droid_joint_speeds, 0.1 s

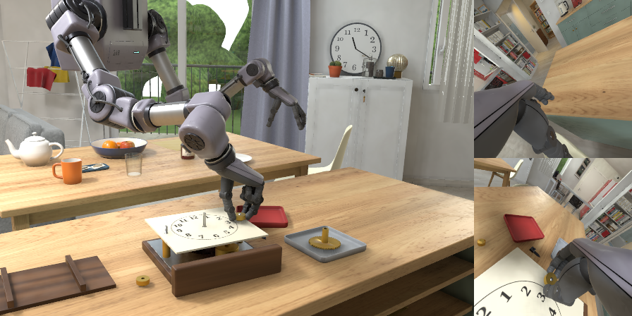R joints 41 28 55 54 -84 -66, 605 -436 943, 0 0 -100, 63 78 0, 18, tips 14 29 124, 22 63 125, 5 62 125, -12 43 55, -28 40 51. L joints 20 2 109 2 -93 1, 550 280 1026, 0 0 -100, -100 0 0, 96, tips 15 12 123, 26 -105 124, 5 -106 125, -16 -106 122, -40 -102 103. Torso joints 537. Base. Camera 889 -1375 1301, -29 93 -23, 95 30 2

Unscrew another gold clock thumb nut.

[-0.83, 0.04, 1.29, -0.42, 0.71, 1.92, 0.80, 0.009, -0.015, 0.001, 0.000, 0.011, 0.008, 0.000, 0.021, -0.001, 0.000, 0.000, 0.000, 0.000, 0.000, 0.000, -0.01, 0.01, 0.02, 0.00, -0.01, 0.00, 0.00, 0.000, 0.000, 0.000, 0.000, 0.000, 0.000, 0.000, 0.000, 0.000, 0.000, 0.000, 0.000, 0.000, 0.000, 0.000, -0.001, 0.000, 0.000, 0.00]
